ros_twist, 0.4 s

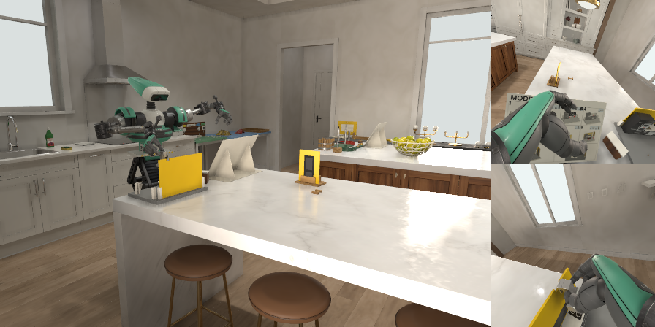R 699 -338 242, 72 24 -65, 31 -95 -1, 7, tips 15 31 124, 16 60 125, 7 45 62, -10 42 56, -22 42 51. L 446 295 358, 32 -69 -65, -91 -42 0, 64, tips 15 -7 124, 24 -86 125, 6 -86 125, -10 -40 66, -22 -40 59. Base. Camera 2245 -1230 519, -70 69 -19, 70 72 0

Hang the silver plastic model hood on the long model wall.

right_twist: {linear: {x: 0.048, y: 0.007, z: 0.013}, angular: {x: 0.00, y: 0.00, z: -0.39}}
right_gripper: {position: 0.000}
right_thumb: {thumb_x: 0.000, thumb_y: 0.000, thumb_z: 0.000}
right_index: {index_x: 0.000, index_y: 0.000, index_z: 0.000}
right_middle: {middle_x: 0.000, middle_y: 0.000, middle_z: 0.000}
right_ring: {ring_x: 0.000, ring_y: 0.000, ring_z: 0.000}
right_little: {little_x: 0.000, little_y: 0.000, little_z: 0.000}
left_twist: {linear: {x: 0.000, y: 0.000, z: 0.000}, angular: {x: 0.00, y: 0.00, z: 0.00}}
left_gripper: {position: 0.064}
left_thumb: {thumb_x: 0.000, thumb_y: 0.000, thumb_z: 0.000}
left_index: {index_x: 0.000, index_y: 0.000, index_z: 0.000}
left_middle: {middle_x: 0.000, middle_y: 0.000, middle_z: 0.000}
left_ring: {ring_x: 0.000, ring_y: 0.000, ring_z: 0.000}
left_little: {little_x: 0.000, little_y: 0.000, little_z: 0.000}
cmd_vel: {linear: {x: 0.000, y: 0.000}, angular: {z: 0.000}}
